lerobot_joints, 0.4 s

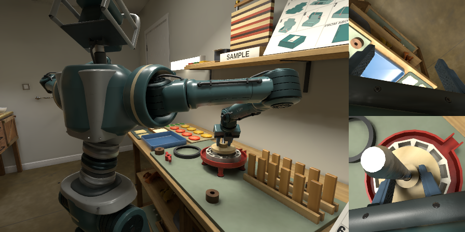R joints 104 68 -125 115 -110 34 24, 485 -263 143, 49 30 -82, 52 -85 0, 43. L joints 147 84 -118 124 -68 111 -137, 302 359 353, 0 0 -100, 0 100 0, 110. Torso joints 485. Base. Camera -351 -561 461, 80 56 -20, 57 -82 -2
{"right_j1.pos": 103.7, "right_j2.pos": 68.5, "right_j3.pos": -125.3, "right_j4.pos": 115.2, "right_j5.pos": -110.0, "right_j6.pos": 34.2, "right_j7.pos": 24.4, "right_grip.pos": 39, "left_j1.pos": 147.2, "left_j2.pos": 83.7, "left_j3.pos": -117.8, "left_j4.pos": 124.2, "left_j5.pos": -68.0, "left_j6.pos": 110.5, "left_j7.pos": -136.9, "left_grip.pos": 100, "t1.pos": 485.3, "forward.pos": 0.0, "left.pos": 0.0, "turn_left.pos": 0.0}

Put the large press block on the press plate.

{"right_j1.pos": 103.7, "right_j2.pos": 68.5, "right_j3.pos": -125.3, "right_j4.pos": 115.2, "right_j5.pos": -110.0, "right_j6.pos": 34.2, "right_j7.pos": 24.4, "right_grip.pos": 51, "left_j1.pos": 147.2, "left_j2.pos": 83.7, "left_j3.pos": -117.7, "left_j4.pos": 124.1, "left_j5.pos": -68.0, "left_j6.pos": 110.5, "left_j7.pos": -136.9, "left_grip.pos": 100, "t1.pos": 485.3, "forward.pos": 0.0, "left.pos": 0.1, "turn_left.pos": 0.0}
